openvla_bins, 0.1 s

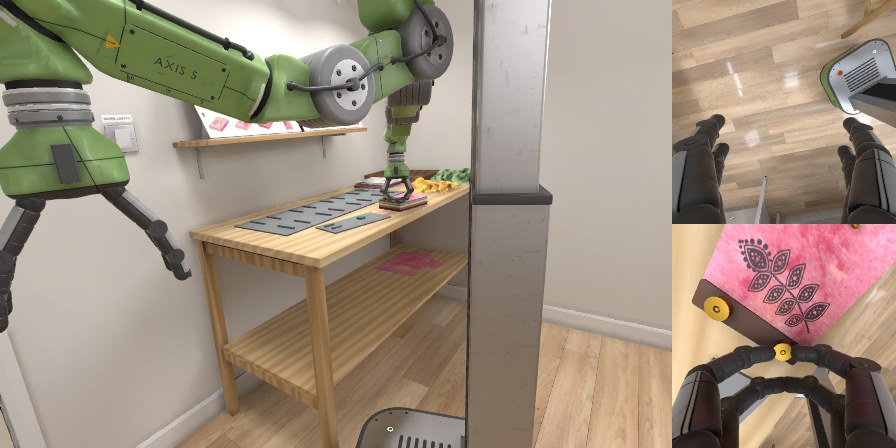R 234 -82 1372, 5 99 15, 98 -2 -22, 14, tips 19 -15 131, 18 15 130, -18 5 130, -18 -5 129. L -233 59 353, 7 96 25, 79 -21 57, 126, tips 18 74 147, 18 -74 147, -18 -74 147, -18 74 147. Base. Camera 324, -7 -96 -25

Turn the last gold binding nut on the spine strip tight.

128 128 128 129 138 130 0 128 128 128 128 128 128 128 128 128 128 128 128 128 128 128 128 128 128 255 128 128 128 128 128 128 128 128 128 128 128 128 128 128 128
